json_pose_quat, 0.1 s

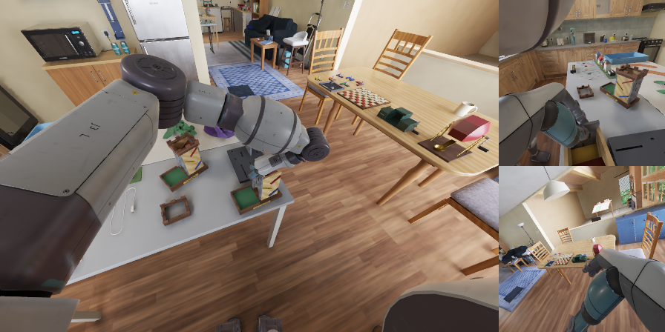R 338 -593 608, 73 31 -61, 36 -93 -5, 119, tips 21 -14 152, 30 130 154, 6 130 155. L 568 -74 203, 41 23 -88, 42 -91 -4, 1, tips 21 -47 153, 30 -67 155, 6 -69 154. Base. Head -4 48. Camera 126 -6 732, 66 -5 -75, -8 -100 0
{"right": {"position": [0.338, -0.593, 0.608], "rotation": [0.102, -0.885, -0.155, -0.428], "gripper": 0.119, "thumb": [0.021, -0.014, 0.152], "index": [0.030, 0.130, 0.154], "middle": [0.006, 0.130, 0.155]}, "left": {"position": [0.568, -0.074, 0.203], "rotation": [0.069, -0.949, -0.205, -0.231], "gripper": 0.001, "thumb": [0.021, -0.047, 0.153], "index": [0.030, -0.067, 0.155], "middle": [0.006, -0.069, 0.154]}, "base": [0.000, 0.000, 0.000], "head": [-0.076, 0.843]}

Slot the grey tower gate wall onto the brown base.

{"right": {"position": [0.338, -0.594, 0.608]}, "left": {"position": [0.568, -0.074, 0.201], "gripper": 0.000, "thumb": [0.023, -0.065, 0.146], "index": [0.029, -0.055, 0.150], "middle": [0.006, -0.064, 0.151]}}
